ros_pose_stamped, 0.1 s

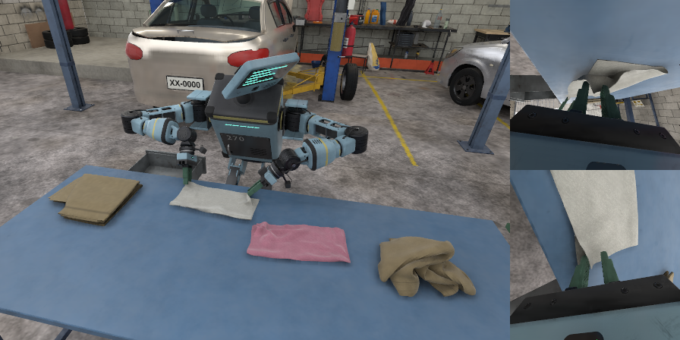R 483 -170 845, 56 17 -81, 83 -5 56, 22. L 508 120 858, 31 -69 -66, 95 16 27, 22. Base. Camera 1537 342 1588, -84 -17 -51, -21 98 2
right_pose: {position: {x: 0.4832, y: -0.1701, z: 0.8451}, orientation: {x: 0.671, y: 0.675, z: 0.270, w: 0.148}}
right_gripper: {position: 0.0224}
left_pose: {position: {x: 0.5076, y: 0.1202, z: 0.8584}, orientation: {x: 0.628, y: 0.659, z: -0.158, w: 0.383}}
left_gripper: {position: 0.0219}
base: {forward: 0.0000, left: 0.0000, turn_left: 0.000}

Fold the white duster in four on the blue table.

right_pose: {position: {x: 0.4748, y: -0.1733, z: 0.8631}, orientation: {x: 0.671, y: 0.675, z: 0.268, w: 0.148}}
right_gripper: {position: 0.0258}
left_pose: {position: {x: 0.5004, y: 0.1359, z: 0.8744}, orientation: {x: 0.629, y: 0.658, z: -0.158, w: 0.383}}
left_gripper: {position: 0.0249}
